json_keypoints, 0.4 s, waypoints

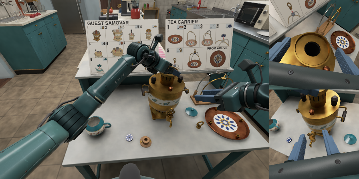R 435 -258 1043, 68 44 -59, 55 -84 0, 38. L 605 -171 1055, 44 -69 -57, -84 -54 1, 102. Base. Camera 114 -3 1347, 76 -2 -64, -3 -100 0
{"right": {"points": [353.3, -310.8, 1113.5, 419.0, -233.5, 1043.1, 450.6, -281.9, 1043.2]}, "left": {"points": [552.1, -88.3, 1122.7, 554.2, -204.6, 1054.9, 656.6, -138.1, 1054.1]}, "base": [0.0, 0.0, 0.000]}

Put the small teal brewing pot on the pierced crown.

{"right": {"points": [379.9, -228.5, 1086.2, 412.5, -122.0, 1013.2, 489.4, -208.6, 1013.0]}, "left": {"points": [521.5, -19.3, 1149.3, 525.5, -135.4, 1081.3, 625.9, -66.1, 1078.3]}, "base": [-0.1, 0.1, 0.000]}
